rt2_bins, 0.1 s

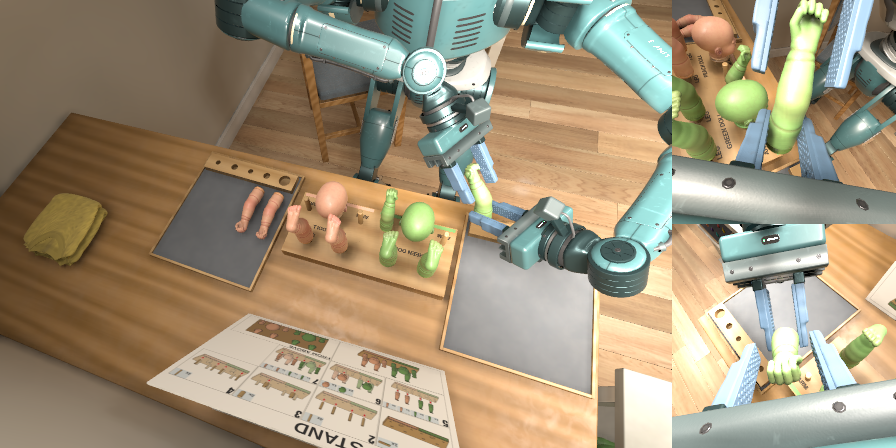R 443 145 240, 40 62 -68, 86 -50 5, 51. L 461 171 193, -47 -73 -50, -83 55 -2, 28. Base. Camera 803 59 755, -39 -21 -90, -32 95 -8

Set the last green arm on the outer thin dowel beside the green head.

0 128 128 128 128 128 128 138 128 128 128 128 128 128 252 128 128 128
